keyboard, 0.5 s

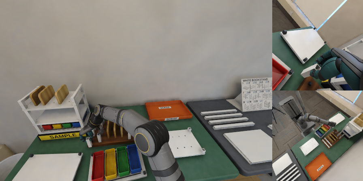R -273 570 399, 0 100 1, -98 0 -19, 13, tips 12 28 105, 18 53 105, 3 54 105. Base. Camera 1440, 0 52 86, 100 0 0

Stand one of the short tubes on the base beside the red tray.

> d5 f1 s9 q1 x13
